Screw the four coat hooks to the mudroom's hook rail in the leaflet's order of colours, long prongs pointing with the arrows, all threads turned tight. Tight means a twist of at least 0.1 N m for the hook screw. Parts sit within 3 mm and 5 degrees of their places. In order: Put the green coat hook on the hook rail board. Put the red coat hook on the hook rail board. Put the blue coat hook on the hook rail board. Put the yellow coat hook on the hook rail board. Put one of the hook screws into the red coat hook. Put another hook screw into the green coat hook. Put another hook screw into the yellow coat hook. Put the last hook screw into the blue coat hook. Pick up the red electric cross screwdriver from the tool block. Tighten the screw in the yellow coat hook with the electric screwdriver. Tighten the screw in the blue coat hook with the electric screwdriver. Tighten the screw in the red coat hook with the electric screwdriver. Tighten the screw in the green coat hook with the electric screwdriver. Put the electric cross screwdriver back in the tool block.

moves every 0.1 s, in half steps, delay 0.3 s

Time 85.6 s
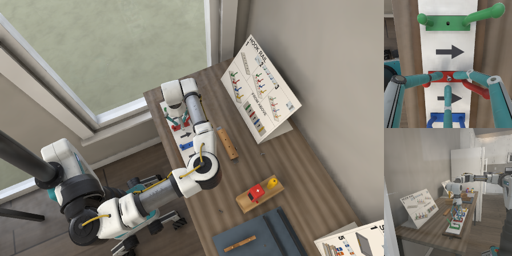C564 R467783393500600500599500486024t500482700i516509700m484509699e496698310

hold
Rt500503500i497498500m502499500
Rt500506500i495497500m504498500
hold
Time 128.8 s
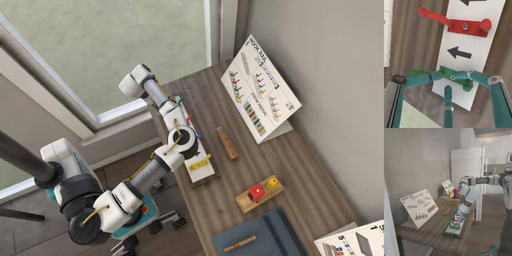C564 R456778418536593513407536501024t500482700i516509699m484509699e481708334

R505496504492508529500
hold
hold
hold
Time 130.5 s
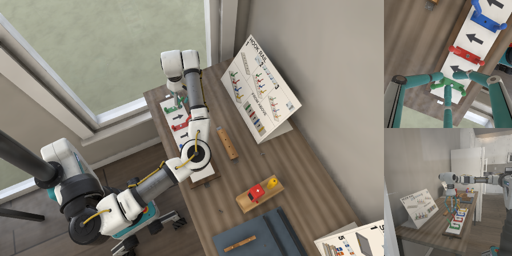C564 R473759408500600500407500462022t500483700i515508699m485508699e489703324

R609502433500396500500
R609500433500396500500
R609500433498396499500
R611500434498396499500
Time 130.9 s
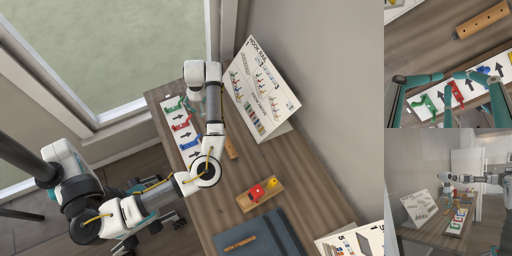C564 R493759396500600500448500414022t500483700i515508699m485508699e497702310

R611500434499396497500
R612500432501396498500
R610500431500396500500
R610500431500396500500
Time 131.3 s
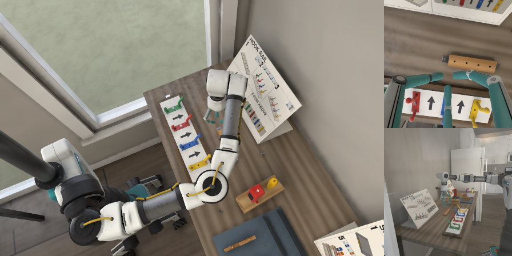C564 R514760384500600499509499400022t500483700i515508699m485508699e501702298

R609500433500394500500
R611498434501394498500
R609500433499396497500
R604512435499402497500
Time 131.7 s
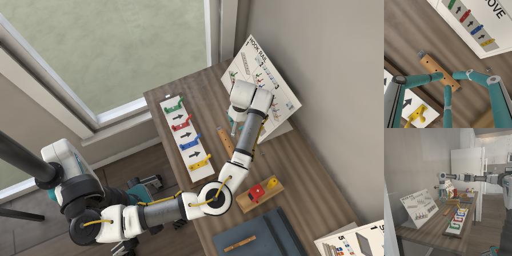C564 R534760372500600500567500426022t500483700i515508699m485508699e503701290

R593528442498410499500
R571554455498430499500
R546572472499454497500
R520572486501476498500
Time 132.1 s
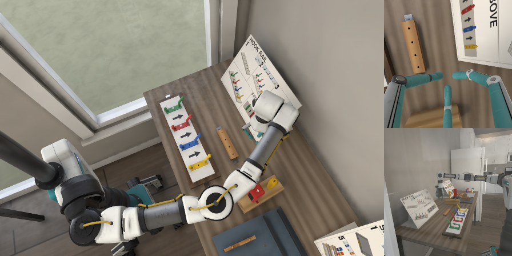C564 R554762360500600500598500478022t500483700i515508699m485508699e504700286

R506558494501490498500
R499534497
hold
hold
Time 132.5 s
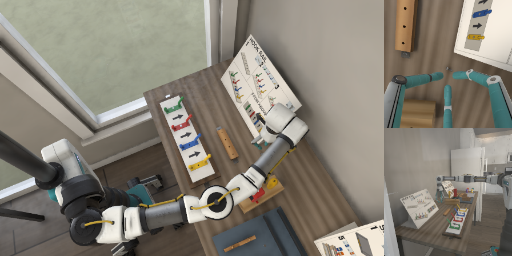C564 R562774355500600500600500505022t500483700i515508699m485508699e504704287

hold
hold
hold
R497510501500498500500
R497524501500496500500
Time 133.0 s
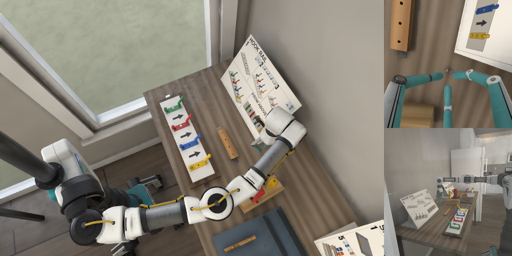C564 R562777355500600500600500506022t500483700i515508699m485508699e504706286

R497542501500494500500
R497548501
R496548501500496500500
R496540501
R496530499
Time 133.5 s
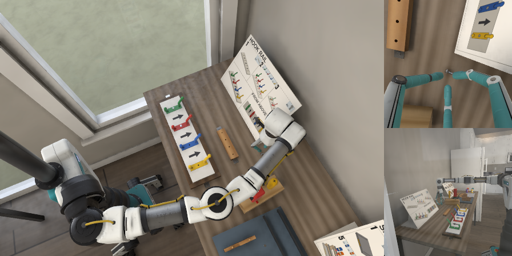C564 R563781355500600500600500508022t500483700i515508699m485508699e504708287

R496520499
R498510499
hold
hold
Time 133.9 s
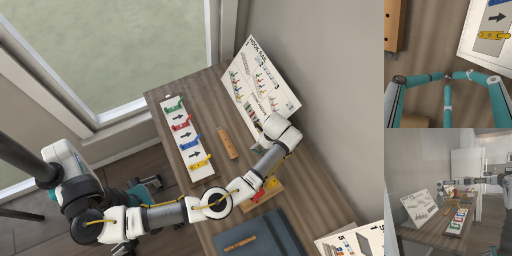C564 R562789355500600500600500510022t500483700i515508699m485508699e503712287

hold
Rt500503500i498499500m502499500
Rt500505500i496498500m504498500
Rt500506500m504498500
Rt500505500i496498500m504498500
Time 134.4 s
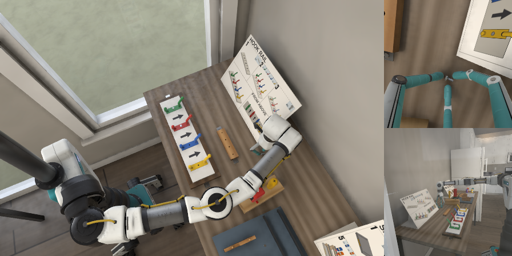C564 R563791355500600500600500510022t500483700i515508699m485508699e503713287

Rt500506500i496498500m504498500
Rt500506500i496498500m504498500
Rt500506500i496498500m504498500
Rt500501500i496498500m500499500
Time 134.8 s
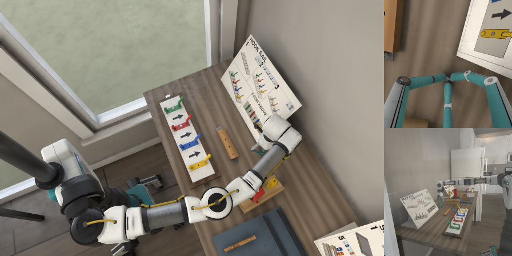C564 R563791355500600500600500510008t500491700i510505699m491505699e503713287

Rt500504498i496497498m505497498
Ri496497498
Rt500505498m506497498
R496492501m505498498
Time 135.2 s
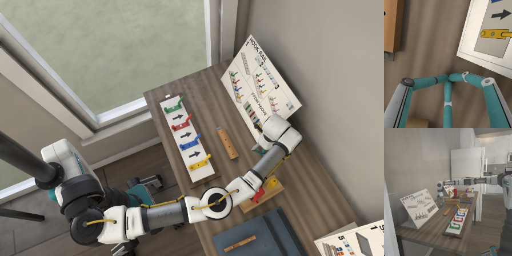C564 R563790355500600500600500510004t500494700i508504700m492505700e503713287

R496486501i496499498m504498498
R496472501t500503499
R496460501
R496446501t500503499i497498499m503497499
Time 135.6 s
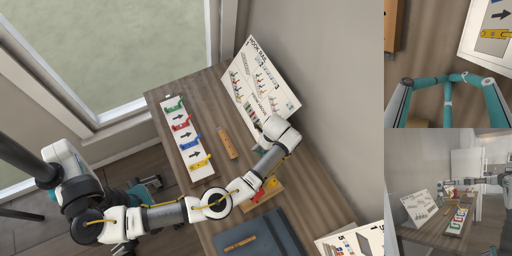C564 R562790355500600500600500510000t500496699i506503699m494504699e503713287

R496442501t500503499
R496456501
hold
hold
